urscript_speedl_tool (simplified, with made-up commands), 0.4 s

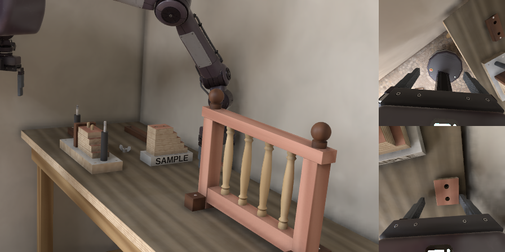R 118 516 1599, -1 100 0, 90 1 44, 87. L -611 361 1768, 0 100 0, 99 -1 -12, 110. Base. Camera 540, 2 24 97, 100 -7 0

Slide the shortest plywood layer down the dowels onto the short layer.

right: speedl(in_tool([0.000, 0.000, 0.009, 0.00, -0.01, 0.00]), a=5)
right: rq_move(145)
left: speedl(in_tool([-0.001, 0.000, 0.000, 0.00, 0.00, 0.00]), a=5)
left: rq_move(0)
set_base([0.000, 0.000, 0.000])
